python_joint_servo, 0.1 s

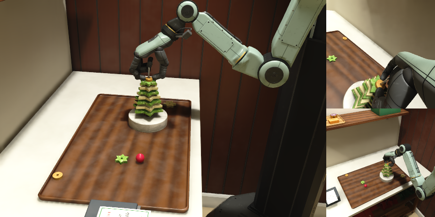R joints 57 7 119 14 -91 -10, 408 -373 172, 6 7 -100, 76 -65 0, 9, tips 22 35 129, 24 75 130, 8 52 85, -13 49 75. Torso joints 735. Base. Camera 1125 385 624, -64 -61 -47, -70 71 4
arm.servo_j([0.998, 0.118, 2.077, 0.245, -1.581, -0.179])
arm.gripper.move(0.009)
arm.move_thumb(0.022, 0.035, 0.129)
arm.move_index(0.024, 0.075, 0.130)
arm.move_middle(0.008, 0.052, 0.085)
arm.move_ring(-0.013, 0.049, 0.075)
torso.move(0.735)
base.move(0.000, 0.000, 0.000)

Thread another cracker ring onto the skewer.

arm.servo_j([0.998, 0.120, 2.080, 0.245, -1.587, -0.177])
arm.move_thumb(0.022, 0.036, 0.128)
